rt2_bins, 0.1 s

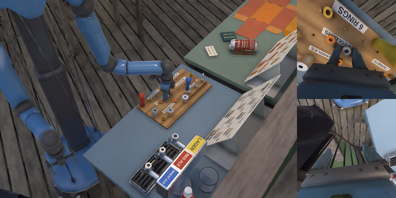R 478 -165 150, 0 0 -100, 0 100 0, 94. L 306 527 34, 0 0 -100, -62 79 0, 37. Base. Camera 1244 -154 1341, -56 33 -76, 54 84 -4

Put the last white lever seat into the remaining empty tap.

0 128 128 128 128 128 128 0 128 128 128 128 128 128 194 128 128 128
